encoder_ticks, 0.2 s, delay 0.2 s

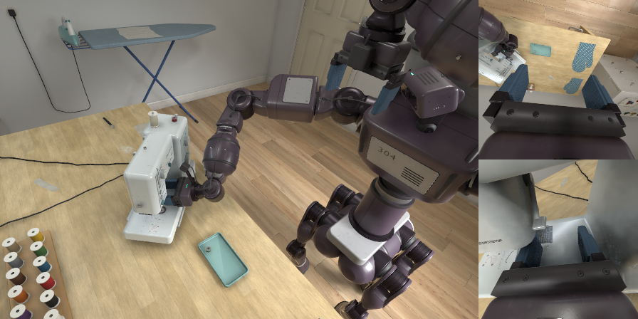R joints 77 71 -80 92 -4 -79 -61, 784 -463 87, 73 -65 -21, -67 -75 1, 63. L joints 155 41 -77 85 -49 103 -96, 525 -72 578, 0 0 -100, 0 100 0, 94. Torso joints 133. Camera 997 145 786, -51 -57 -65, -79 60 9
2929,2857,1132,3096,2008,1147,1354,63,3812,2517,1175,3017,1488,3221,957,94,133

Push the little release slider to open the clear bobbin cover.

2930,2857,1132,3094,2010,1148,1347,57,3813,2517,1175,3017,1488,3222,957,94,132
